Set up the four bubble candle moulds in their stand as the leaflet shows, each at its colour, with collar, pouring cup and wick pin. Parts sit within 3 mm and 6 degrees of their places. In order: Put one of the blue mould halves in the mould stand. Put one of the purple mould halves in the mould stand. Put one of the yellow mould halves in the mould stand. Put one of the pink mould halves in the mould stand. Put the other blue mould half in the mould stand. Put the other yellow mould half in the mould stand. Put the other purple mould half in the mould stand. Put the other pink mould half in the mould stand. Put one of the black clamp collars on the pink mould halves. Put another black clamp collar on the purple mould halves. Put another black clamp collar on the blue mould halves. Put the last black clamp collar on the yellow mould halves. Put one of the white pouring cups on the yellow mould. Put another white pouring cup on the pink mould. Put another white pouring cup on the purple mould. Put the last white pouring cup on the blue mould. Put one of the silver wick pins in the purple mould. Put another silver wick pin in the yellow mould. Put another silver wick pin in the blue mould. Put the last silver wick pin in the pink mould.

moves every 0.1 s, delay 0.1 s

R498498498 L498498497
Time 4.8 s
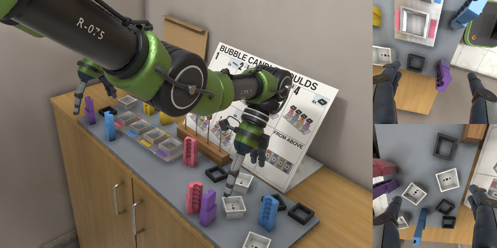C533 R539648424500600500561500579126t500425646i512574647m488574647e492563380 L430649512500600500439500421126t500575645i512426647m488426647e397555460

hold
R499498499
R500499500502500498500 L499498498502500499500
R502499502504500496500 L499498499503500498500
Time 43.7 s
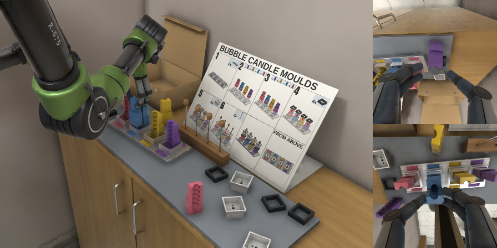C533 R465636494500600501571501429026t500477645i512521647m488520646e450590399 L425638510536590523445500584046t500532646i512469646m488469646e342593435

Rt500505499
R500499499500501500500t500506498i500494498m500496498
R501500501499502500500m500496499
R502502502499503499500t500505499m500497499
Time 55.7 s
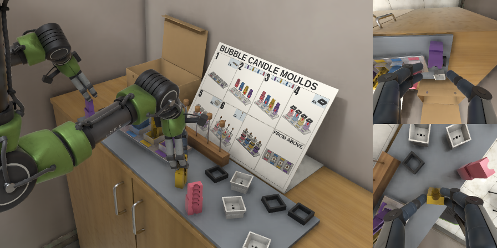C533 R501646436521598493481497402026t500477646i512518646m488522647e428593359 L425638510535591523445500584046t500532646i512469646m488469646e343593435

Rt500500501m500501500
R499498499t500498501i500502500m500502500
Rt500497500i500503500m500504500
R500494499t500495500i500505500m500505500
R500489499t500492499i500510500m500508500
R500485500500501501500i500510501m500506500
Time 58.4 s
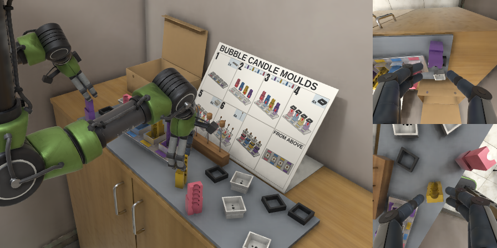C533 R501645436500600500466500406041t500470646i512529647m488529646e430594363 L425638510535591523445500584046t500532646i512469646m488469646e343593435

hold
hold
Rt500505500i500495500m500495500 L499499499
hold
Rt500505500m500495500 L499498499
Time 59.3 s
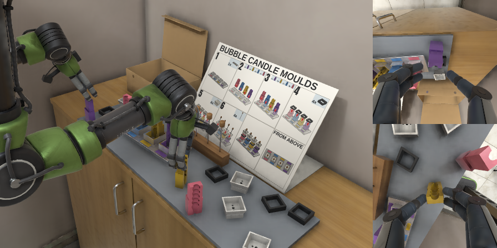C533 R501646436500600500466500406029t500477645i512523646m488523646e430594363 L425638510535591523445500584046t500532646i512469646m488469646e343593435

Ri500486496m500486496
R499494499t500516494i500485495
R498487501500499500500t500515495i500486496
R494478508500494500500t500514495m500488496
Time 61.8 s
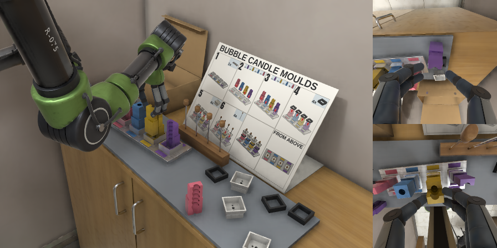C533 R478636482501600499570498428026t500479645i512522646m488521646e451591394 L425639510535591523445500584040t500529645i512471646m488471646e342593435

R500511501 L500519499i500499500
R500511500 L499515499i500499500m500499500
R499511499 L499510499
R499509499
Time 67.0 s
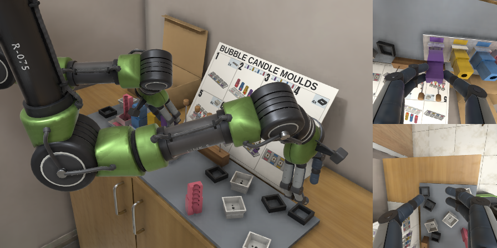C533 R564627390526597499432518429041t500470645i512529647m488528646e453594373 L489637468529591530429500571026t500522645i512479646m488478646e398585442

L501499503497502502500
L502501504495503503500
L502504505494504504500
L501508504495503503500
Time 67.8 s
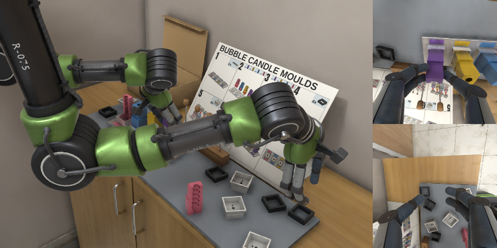C533 R564627390526597499432518429041t500470645i512529647m488528646e453594373 L490642470526594522433501574027t500522645i512479646m488478646e401583444

L498507500
L498504500
hold
L499500500
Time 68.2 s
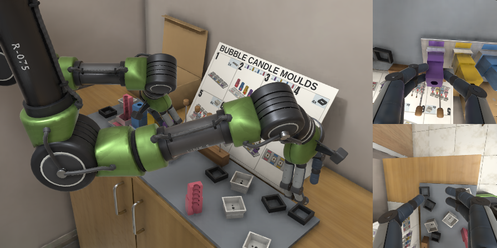C533 R564627390526597499432518429041t500470645i512529647m488528646e453594373 L490644470526594522433501574027t500522645i512479646m488478646e401583444

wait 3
Lt500496499i500503499m500504499
L498498500t500499500i500501500m500501500
Lt500501500i500499500m500499500
L498498500t500503500i500497500m500497500
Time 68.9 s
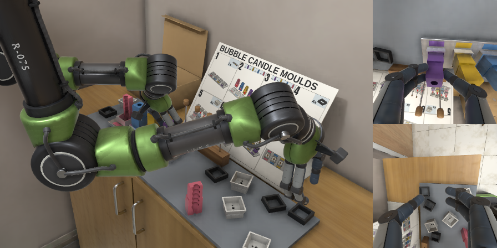C533 R564627390526597499432518429041t500470645i512529647m488528646e453594373 L490644470526594522433501574028t500523645i512479647m488478646e401583444

L498494500t500504500i500496500m500496500
L499489499500501500500t500507500i500492500m500493500
L500479497500503500500m500495500
L501472492500508500500
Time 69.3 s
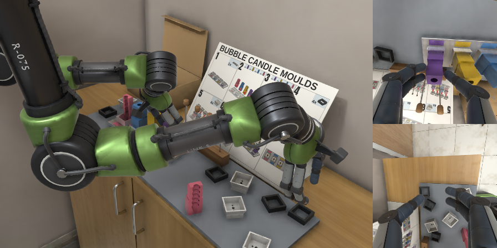C533 R564627390526597499432518429041t500470645i512529647m488528646e453594373 L490642470526594522433501574038t500528645i512473647m488472646e401583444

L504475482499518501500
L508485470499530502500m500499500
L513495457499543503500
L516500448499553503500
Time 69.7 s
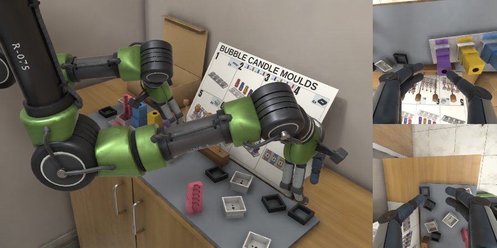C533 R564627390526597499432518429041t500470645i512529647m488528646e453594373 L492635463529595514452501588044t500531645i512470647m488470646e399585443

L518502442500559504500
L519503440500561504500
L520502439501562503500
L520503438501562503500
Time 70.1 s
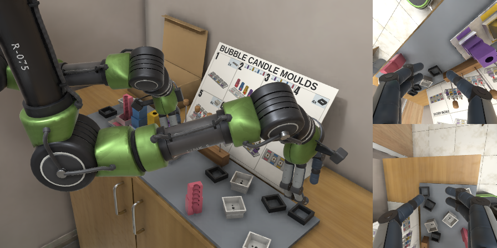C533 R564627390526597499432518429041t500470645i512529647m488528646e453594373 L499636443526596495518501598044t500531645i512470647m488470646e395586439

L520503439502561502500
L520502440502560502500
L518501447502553501500
L515501455502544500500
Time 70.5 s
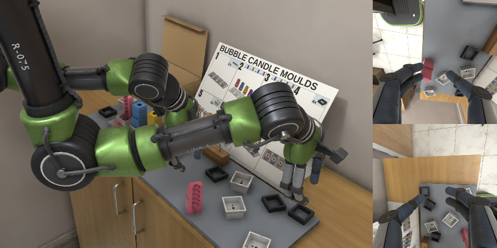C533 R564627390526597499432518429041t500470645i512529647m488528646e453594373 L505637422513598482578501563044t500531645i512470647m488470646e398585436

L510501470501530500500
L505500482500518499500
L501499492500509500500
hold
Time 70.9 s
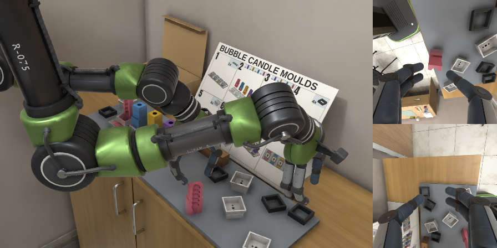C533 R564627390526597499432518429041t500470645i512529647m488528646e453594373 L508638412507598481594500533044t500531645i512470647m488470646e403582434

L499499499
hold
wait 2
L499501500499499499500
L499503500
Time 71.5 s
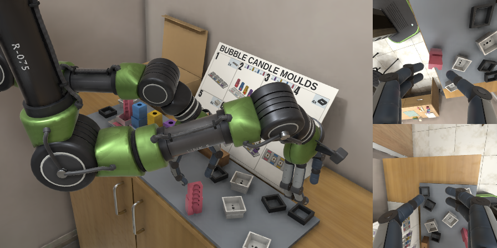C533 R564627390526597499432518429041t500470645i512529647m488528646e453594373 L508638411506598481595500531044t500531645i512470647m488470646e403582434

L498509500
L498514500
L498518500
L499519500
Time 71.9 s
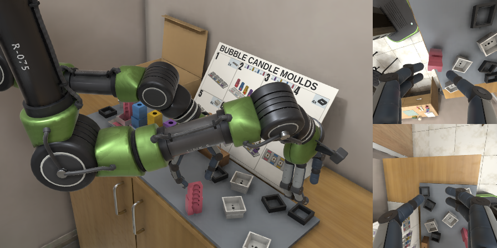C533 R564627390526597499432518429041t500470645i512529647m488528646e453594373 L508640411507598480595500532044t500531645i512470647m488470646e403582434

L499515500
L499509500
L498504500
hold
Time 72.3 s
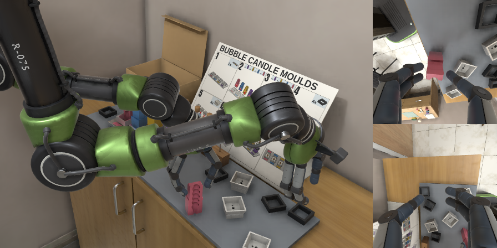C533 R564627390526597499432518429041t500470645i512529647m488528646e453594373 L509646411506598480595500532044t500531645i512470647m488470646e404581434

hold
hold
hold
Lt500495500i500505500m500505500
hold
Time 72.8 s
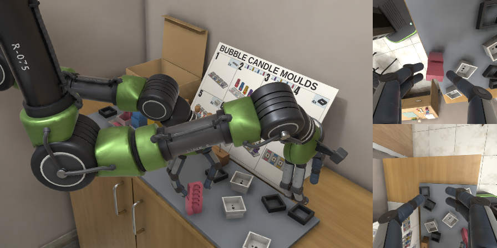C533 R564627390526597499432518429041t500470645i512529647m488528646e453594373 L508646411507598480595500532044t500531645i512470647m488470646e403581434

Li500505500
Lt500495500i500505500m500505500
Lt500496500i500505500m500504500
Lt500500501i500501500m500500501
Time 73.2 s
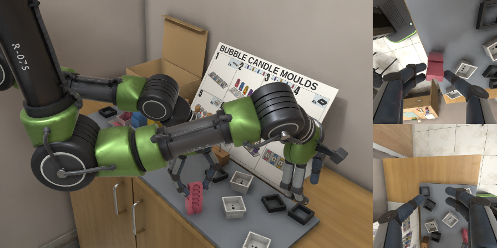C533 R564627390526597499432518429041t500470645i512529647m488528646e453594373 L508646411507598480595500532032t500525645i512476647m488476646e403581434

Lt500494498i500506498m500505499
Lt500486495i500511497m500510497
Lt500483494i500513496m500513496
Lt500486496m500511497
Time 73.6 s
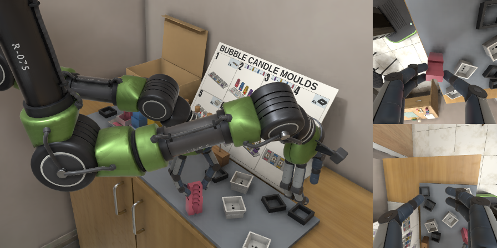C533 R564627390526597499432518429041t500470645i512529647m488528646e453594373 L508646411507598480595500532026t500522644i512479646m488478646e403581434

L499497500t500488496
L499492500i500511497m500510497
L497490501500499499500t500489497
L493491503500497499500t500490497i500510497m500509497
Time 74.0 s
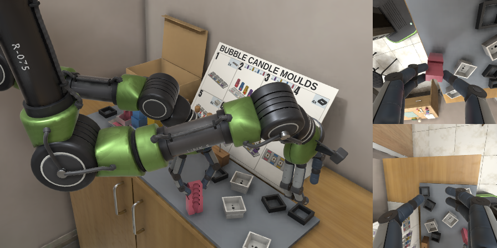C533 R564627390526597499432518429041t500470645i512529647m488528646e453594373 L509645411507598480595500532026t500521644i512479646m488478646e404581434

L483494510500491500500
L470495519500482500500t500491497i500509497
L455495531500472500500m500508498
L444494542500464500500
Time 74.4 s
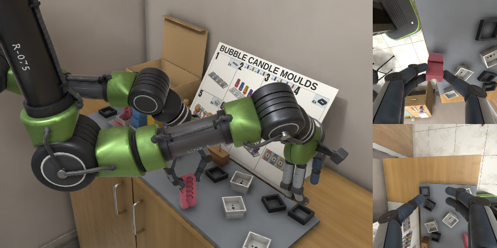C533 R564627390526597499432518429041t500470645i512529647m488528646e453594373 L503643416510598481590500544026t500522645i512479646m488479646e398584435

L439493551500459500500t500489496i500510497m500509497
L439493557500456500500
L442493561500454500500
L445493564500454501500
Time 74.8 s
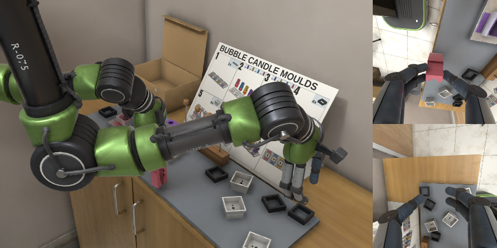C533 R564627390526597499432518429041t500470645i512529647m488528646e453594373 L484641433518597487560500580026t500522644i512479646m488479646e380592440

L449493568501454501500t500488496i500511496m500510497
L453492571501455501500
L458493573501455501500
L461493575500455501500
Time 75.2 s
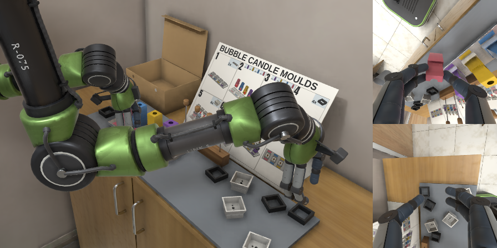C533 R564627390526597499432518429041t500470645i512529647m488528646e453594373 L468639457522597497511500599026t500522644i512479646m488479646e368594443

L466493577500456501500
L469493579501457501500
L474493578501459501500
L479494574501462501500
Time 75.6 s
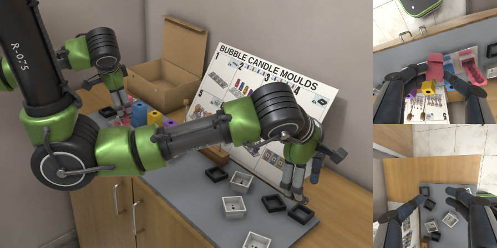C533 R564627390526597499432518429041t500470645i512529647m488528646e453594373 L457637483520598508462501592026t500522644i512479646m488479646e368594446

L484495563500469501500
L489495547500477501500
L493498530501486501500
L496502515
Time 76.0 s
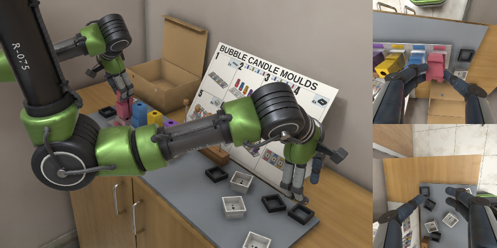C533 R564627390526597499432518429041t500470645i512529647m488528646e453594373 L453635503516598514432501574026t500522644i512480646m488479646e375592451

L497504505
L498503501500499500500
hold
hold
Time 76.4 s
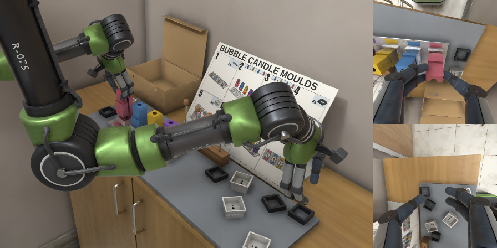C533 R564627390526597499432518429041t500470645i512529647m488528646e453594373 L452636506515598515430500571026t500522644i512480646m488479646e377592452

hold
hold
L500500501499501500500
L501501503497501500500
L502505504496501500500
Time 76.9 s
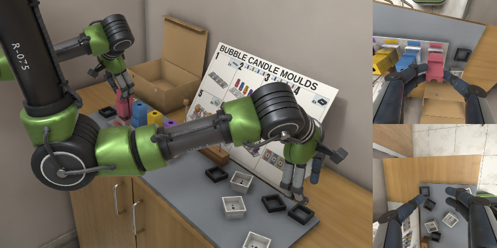C533 R564627390526597499432518429041t500470645i512529647m488528646e453594373 L453637506515598514430500571026t500522644i512480646m488479646e377592452

L502508504
L501510503
L499511501
L498511500
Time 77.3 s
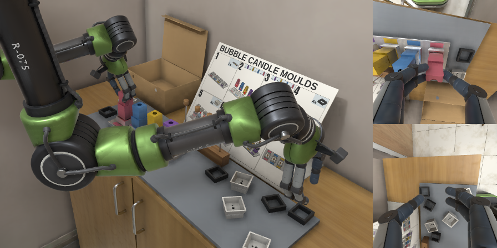C533 R564627390526597499432518429041t500470645i512529647m488528646e453594373 L454639507514598511430502572026t500522644i512480646m488479646e379591454

L498511499i500511497m500511497
L498509500
L499506500
hold
